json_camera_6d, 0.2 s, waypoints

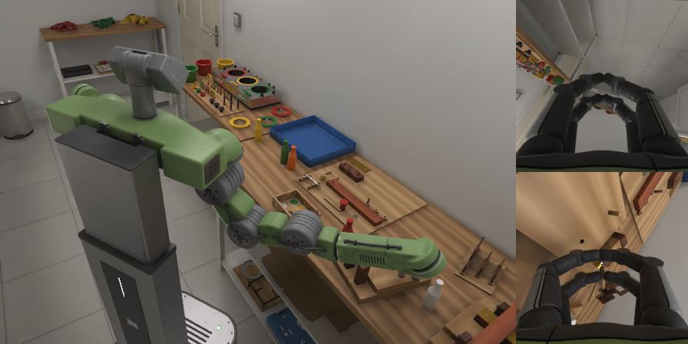R 453 262 1106, 23 23 95, 17 -97 19, 0, tips 18 -8 130, 18 5 130, -18 9 131, -18 -9 131. L -642 -240 1589, -5 15 99, -87 48 -12, 0, tips 18 8 146, 18 -5 146, -18 -6 146, -18 7 145. Base. Camera 961, 4 -80 -59
{"right": {"position": [0.453, 0.262, 1.106], "rotation": [-0.957, -0.120, 0.265, 0.174, -0.966, 0.191], "gripper": 0.000, "thumb": [0.018, -0.008, 0.130], "index": [0.018, 0.005, 0.130], "middle": [-0.018, 0.009, 0.131], "ring": [-0.018, -0.009, 0.131]}, "left": {"position": [-0.642, -0.240, 1.589], "rotation": [0.492, 0.864, -0.106, -0.869, 0.481, -0.118], "gripper": 0.000, "thumb": [0.018, 0.008, 0.146], "index": [0.018, -0.005, 0.146], "middle": [-0.018, -0.006, 0.146], "ring": [-0.018, 0.007, 0.145]}, "base": [0.000, 0.000, 0.000]}

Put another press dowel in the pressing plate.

{"right": {"position": [0.450, 0.257, 1.107], "rotation": [-0.780, -0.580, 0.236, 0.552, -0.815, -0.178], "gripper": 0.000, "thumb": [0.018, -0.006, 0.129], "index": [0.018, 0.002, 0.129], "middle": [-0.018, 0.005, 0.129], "ring": [-0.018, -0.005, 0.129]}, "left": {"position": [-0.642, -0.240, 1.589], "rotation": [0.495, 0.862, -0.111, -0.867, 0.483, -0.119], "gripper": 0.000, "thumb": [0.018, 0.006, 0.145], "index": [0.018, -0.002, 0.144], "middle": [-0.018, -0.003, 0.145], "ring": [-0.018, 0.003, 0.144]}, "base": [-0.001, 0.000, -0.001]}
